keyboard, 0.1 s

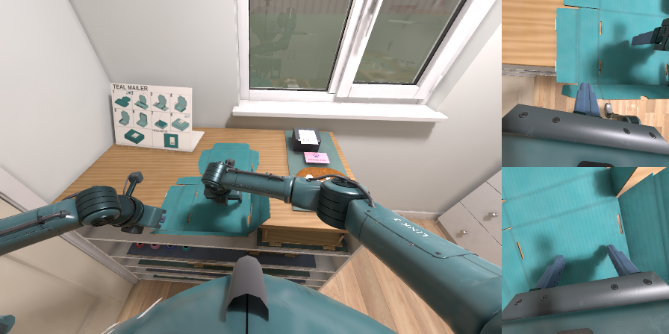R -84 541 404, 4 94 34, 100 -2 -6, 80. L -269 480 288, 10 91 41, 98 -1 -22, 0. Base. Camera 1422, 0 68 73, 100 0 0

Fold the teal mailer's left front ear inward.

R> f6
